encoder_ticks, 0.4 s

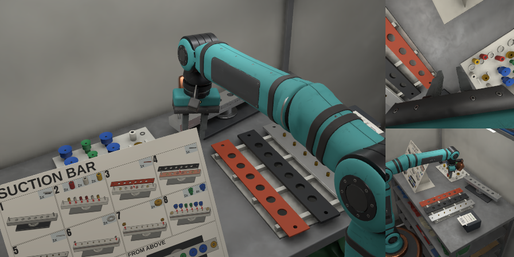R joints 11 0 97 7 83 20, 656 -89 127, 2 12 -99, 53 84 11, 32. Base. Camera -109 515 849, 64 -50 -59, -64 -76 -4
2174,2052,3149,2127,2990,2276,32,0,0,2048

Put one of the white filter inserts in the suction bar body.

2105,2172,3052,2052,2968,2363,32,0,0,2048
